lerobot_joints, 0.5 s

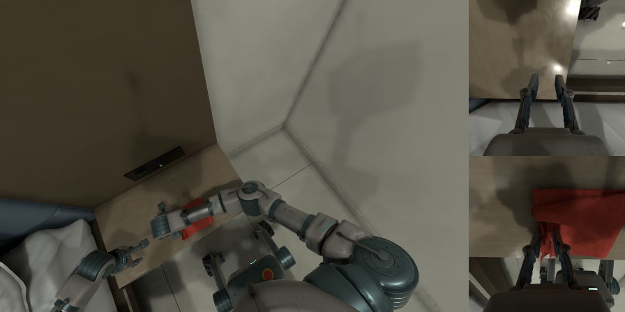R joints 80 -13 -87 67 52 -86 75, 455 181 403, -1 0 -100, 9 -100 0, 22. L joints 101 75 -102 122 70 -69 -39, 436 351 480, 0 0 -100, -100 0 0, 30. Torso joints 48. Base. Camera 336 -24 1283, 31 -19 -93, -51 -86 1
{"right_j1.pos": 79.9, "right_j2.pos": -12.5, "right_j3.pos": -87.0, "right_j4.pos": 67.3, "right_j5.pos": 51.6, "right_j6.pos": -85.6, "right_j7.pos": 75.2, "right_grip.pos": 23, "left_j1.pos": 100.8, "left_j2.pos": 75.1, "left_j3.pos": -101.6, "left_j4.pos": 121.7, "left_j5.pos": 70.2, "left_j6.pos": -69.1, "left_j7.pos": -38.8, "left_grip.pos": 32, "t1.pos": 48.2, "forward.pos": 0.0, "left.pos": 0.0, "turn_left.pos": 0.0}

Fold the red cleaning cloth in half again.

{"right_j1.pos": 80.7, "right_j2.pos": -14.9, "right_j3.pos": -87.9, "right_j4.pos": 64.5, "right_j5.pos": 52.7, "right_j6.pos": -84.8, "right_j7.pos": 75.3, "right_grip.pos": 23, "left_j1.pos": 100.7, "left_j2.pos": 75.0, "left_j3.pos": -101.6, "left_j4.pos": 121.7, "left_j5.pos": 70.1, "left_j6.pos": -69.0, "left_j7.pos": -38.8, "left_grip.pos": 32, "t1.pos": 48.7, "forward.pos": -0.1, "left.pos": 0.0, "turn_left.pos": 0.0}
